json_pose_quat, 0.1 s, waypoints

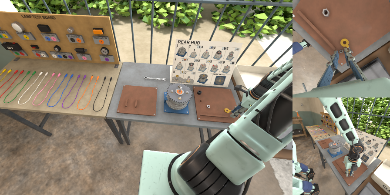R 404 -347 38, 0 0 -100, 90 -43 0, 23. Base. Camera -8 143 711, 57 6 -82, 11 -99 0
{"arm": {"position": [0.404, -0.347, 0.038], "rotation": [0.001, -0.844, -0.536, 0.000], "gripper": 0.023}, "base": [0.000, 0.000, 0.000]}

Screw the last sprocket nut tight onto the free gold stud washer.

{"arm": {"position": [0.403, -0.347, 0.026], "rotation": [0.000, -0.847, -0.531, -0.002]}}
